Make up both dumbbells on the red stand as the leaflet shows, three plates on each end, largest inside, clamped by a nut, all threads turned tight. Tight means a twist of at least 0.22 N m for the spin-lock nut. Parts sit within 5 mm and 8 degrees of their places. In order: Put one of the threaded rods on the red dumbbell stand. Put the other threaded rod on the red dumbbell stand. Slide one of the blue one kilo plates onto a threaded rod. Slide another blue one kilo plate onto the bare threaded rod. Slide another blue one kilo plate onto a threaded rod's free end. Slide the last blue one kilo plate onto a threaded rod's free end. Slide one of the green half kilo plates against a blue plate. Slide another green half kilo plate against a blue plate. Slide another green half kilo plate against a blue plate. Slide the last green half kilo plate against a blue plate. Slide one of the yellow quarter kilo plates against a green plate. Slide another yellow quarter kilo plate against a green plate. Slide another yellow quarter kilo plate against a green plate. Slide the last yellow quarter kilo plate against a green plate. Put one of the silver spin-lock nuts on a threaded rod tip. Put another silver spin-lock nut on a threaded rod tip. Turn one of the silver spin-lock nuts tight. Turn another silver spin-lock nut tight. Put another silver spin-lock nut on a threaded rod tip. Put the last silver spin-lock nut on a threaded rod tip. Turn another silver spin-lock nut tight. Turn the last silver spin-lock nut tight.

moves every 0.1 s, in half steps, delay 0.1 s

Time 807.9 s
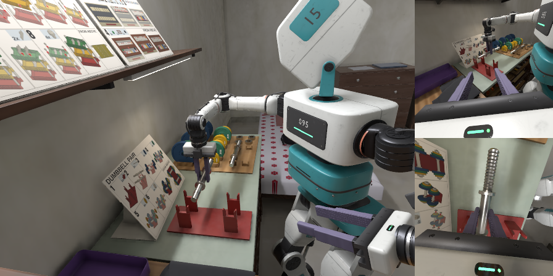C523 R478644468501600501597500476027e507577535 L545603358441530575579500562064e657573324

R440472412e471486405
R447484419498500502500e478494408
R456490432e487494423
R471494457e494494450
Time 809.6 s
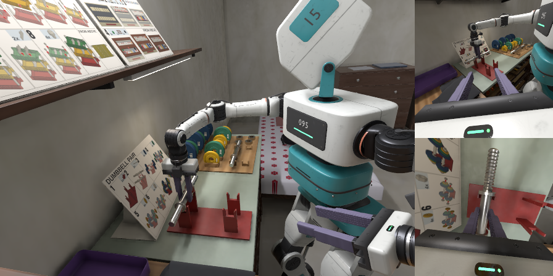C523 R460648442500600500597500477027e499579506 L545603358441530575579500562064e657574324

R500514500
R500504500
hold
hold
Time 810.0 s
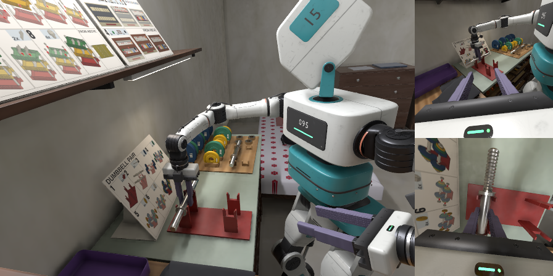C523 R460652442500600500597500477027e499582506 L545603358441530575579500562064e657574324

R502502500500500500527
R502500500
hold
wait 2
R500500502
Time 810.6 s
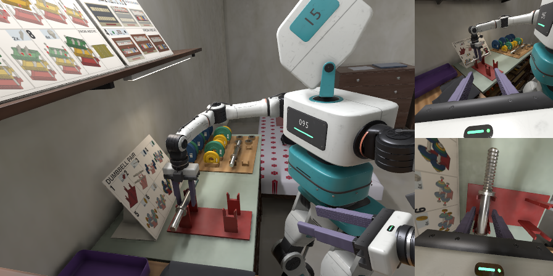C523 R460652442500600500597500477055e499582506 L545603358441530575579500562064e657574324

hold
hold
hold
R500480502e500484504
R503458506e501474510
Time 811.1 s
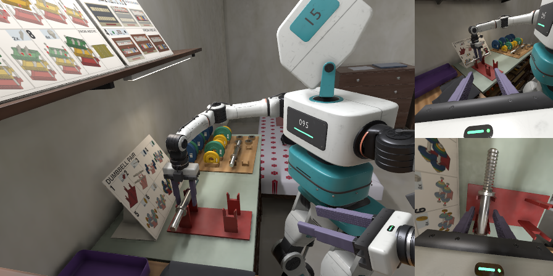C523 R461652442500600500597500477054e499582506 L545603358441530575579500562064e657574324

R513444525e503472530
R523446548e508472555
R534462573
R546482589
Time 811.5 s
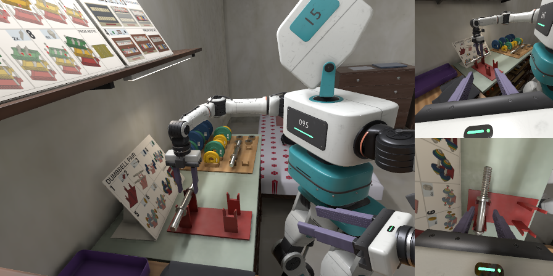C523 R464640449499600500597501477054e500576513 L545603358441530575579500562064e657574324

R549496597
R549504599
R551508599500502498500
R551508599
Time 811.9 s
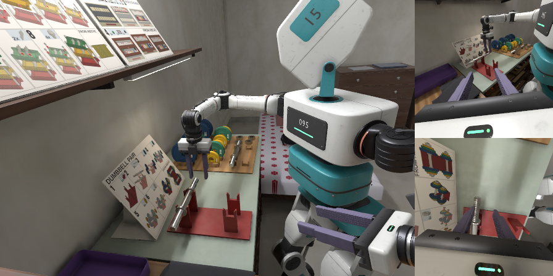C523 R475639471499600500597501476054e507576536 L545603358441530575579500562064e657574324

R549508599
R549510599
R549510599
R549510599
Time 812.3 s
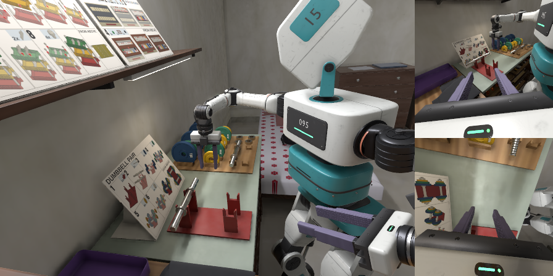C523 R484641490499600499597501476054e522578556 L545603358441530575579500562064e657574324

R549508599502502498500
R549508599
R549508599
R551508599
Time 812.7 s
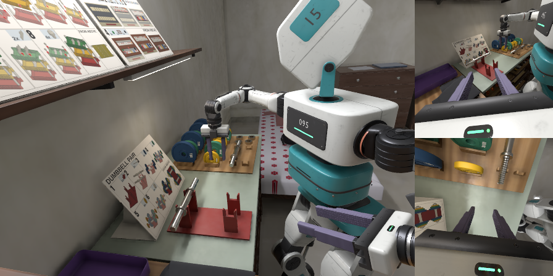C523 R497643515500600500597500475054e542579571 L545603358441530575579500562064e657574324

R549508597
R549508597e609506520 Le502500500
R549508599e608510512
R549508599500502500500
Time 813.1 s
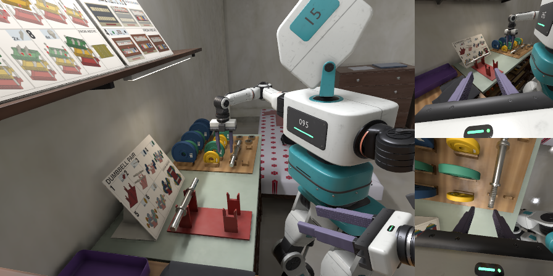C523 R507645536500600500597500475054e567579578 L545603358441530575579500562064e657574324

R549510599
R547510595
R542514586e569502488
R536518570e551504488
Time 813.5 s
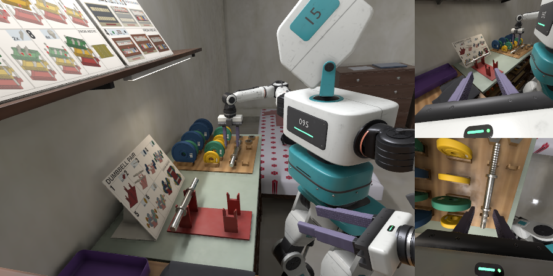C523 R518647558499600499597500474054e589580577 L545603358441530575579500562064e657574324

R523516544e529500493
R510512521e512498497
R503506508e502500500
Re498502500 Le500496500
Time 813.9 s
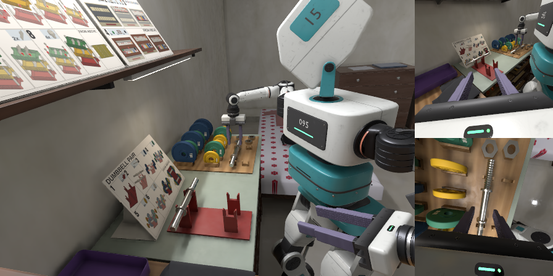C523 R522650566500600499597500474054e597580576 L545603358441530575579500562064e657574324

hold
hold
R500522498500502500500
R500546498
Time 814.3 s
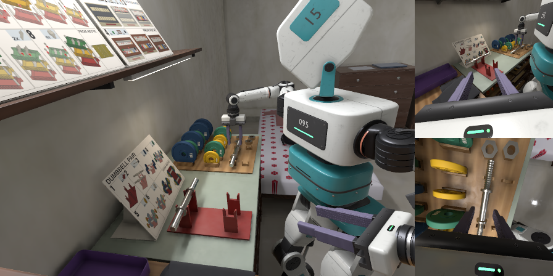C523 R522651566500600500597500474054e597580576 L545603358441530575579500562064e657573324

R500568500
R500578500e484506504 Le502500500
R500562500502500500500e488506503
R500538500e488504501
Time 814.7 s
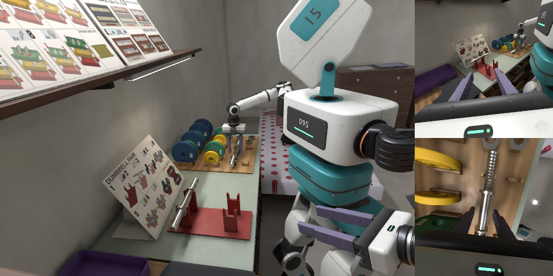C523 R522666566500600500596499473054e595580576 L545603358441530575579500562064e657574324

R500516500500500500500
hold
hold
R500500500500500500460
hold
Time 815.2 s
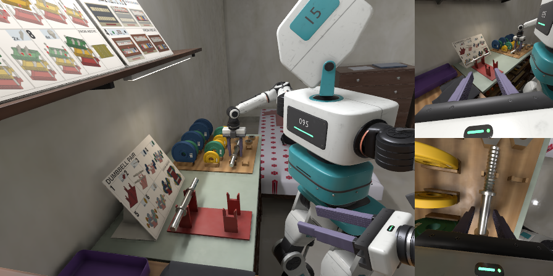C523 R522669566500600500596500473054e594581576 L545603358441530575579500562064e657573324

hold
hold
hold
hold
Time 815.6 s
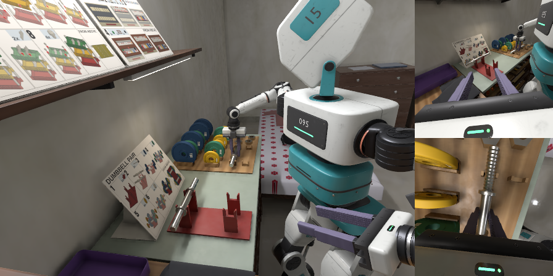C523 R522669566501600500596500473027e594581576 L545603358441530575579500562064e657573324

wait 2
R500480498
R499458494
R497436476500500498500
R495430456499500494500
R492436428497498488500e457504509
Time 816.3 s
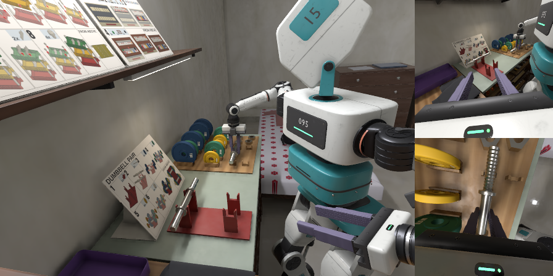C523 R522662564501600500596499473027e594580576 L545602358441530575579500562064e657573324

R490452407496498484500
R488466397496498486500
R490470394496498486500
R490470394494500487500
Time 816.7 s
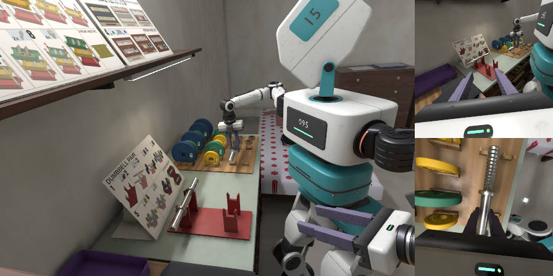C523 R521653549510599498596490473027e581580578 L545602358441530575579500562064e657574324

R490470394495500489500
R488470397497498490500
R488470397497498492500
R486470397495498494500
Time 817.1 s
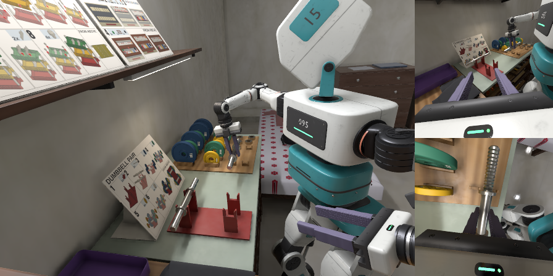C523 R518648523520598496594479474027e559579577 L545603358441530575579500562064e657574324

R486470397496498496500
R486470397e404490452
R484470397e405484444 Le498492500
R484472397e410482436
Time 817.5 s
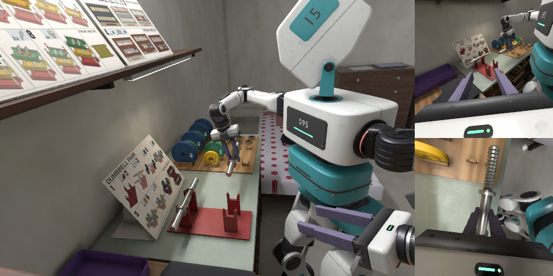C523 R515642500524597495594476475027e538578568 L545602358441530575579500562064e657573324

R484472397498498504500e416486429
R484474397501498506500e421482424
R483478397501500508500e429480419
R480482396499500512500e436482411
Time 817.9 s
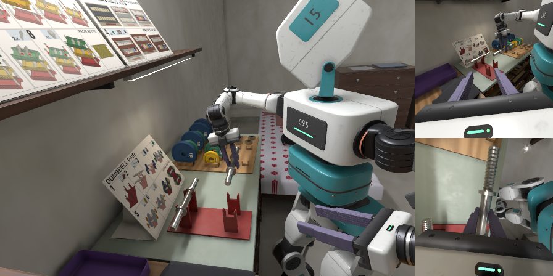C523 R512638478522598496595478476027e518575552 L545603358441530575579500562064e657573324

R480482396500498514500e443480406
R480480396502498514500e451476403
R478480396502498514500e460476398
R481482398502500516500e469480399
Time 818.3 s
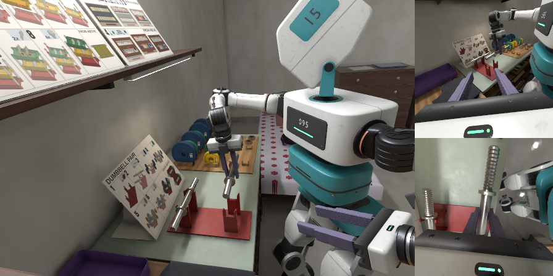C523 R508636455513599498596487476027e505571531 L545603358441530575579500562064e657573324

R481486403500500518500e479480402
R486502425500498514500e488490425
R489516453501498508500e494500448
R491516477498500504500e497506476
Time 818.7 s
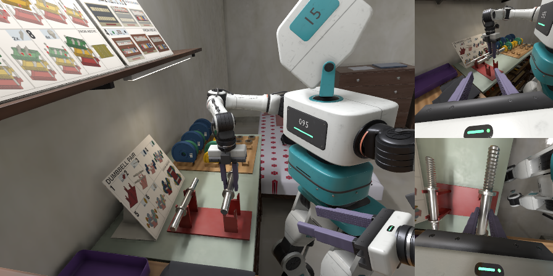C523 R505635434502600500597498477027e500567509 L545603358441530575579500562064e657573324

R495508492e499504494
R498498498
hold
hold
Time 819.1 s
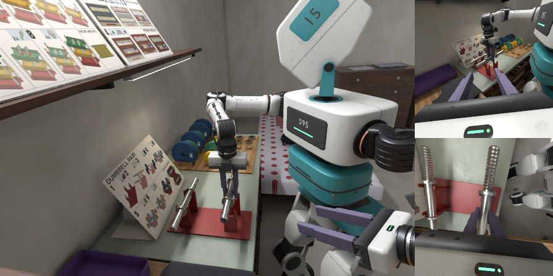C523 R504639431500600500597500477027e500569506 L545603358441530575579500562064e657573324

R498508500
R498524500502500502500
R500536500
R502534498
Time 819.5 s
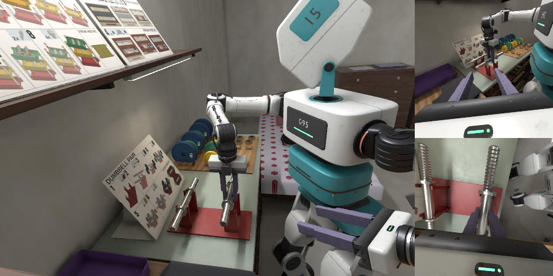C523 R504642431500600501597500477027e499570506 L545603358441530575579500562064e657573324

R500530500
R500524502
R500520500
R502516500
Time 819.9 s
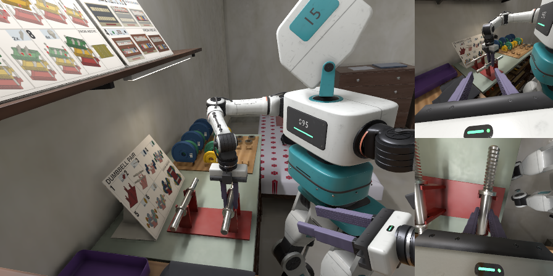C523 R504652431500600501597500477027e499575505 L545603358441530575579500562064e657573324

R498506500
hold
hold
R498502502500500500527
R498500502
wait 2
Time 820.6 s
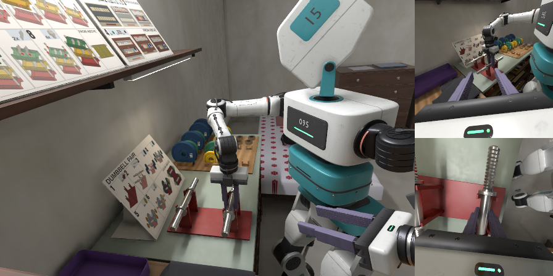C523 R504654431499600501597501477027e499577505 L545603358441530575579500562064e657573324

hold
hold
hold
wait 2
R500480500e500484504
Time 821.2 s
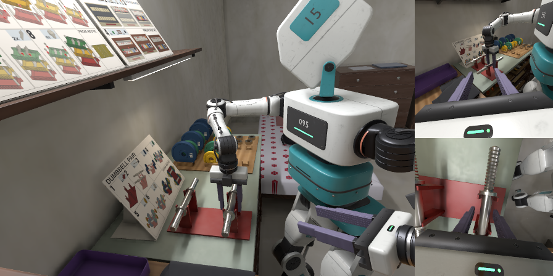C523 R504653431499600501597501477054e499577505 L545603358441530575579500562064e657573324

R500456502500500500494e502470504
R495436513498504502500
R489430527498510502500
R478442553497520506500
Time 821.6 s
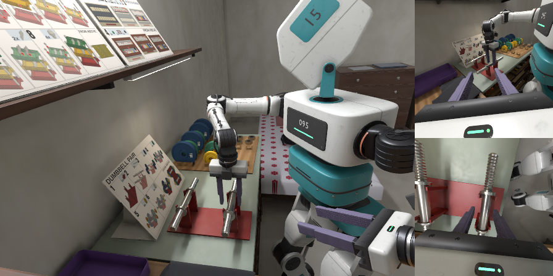C523 R503645432499600500597501475054e499572507 L545603358441530575579500562064e657574324

R468466578495530511500
R464482589493534511500
R464490591493534511500e533498601
R464492593493534513500e541500596
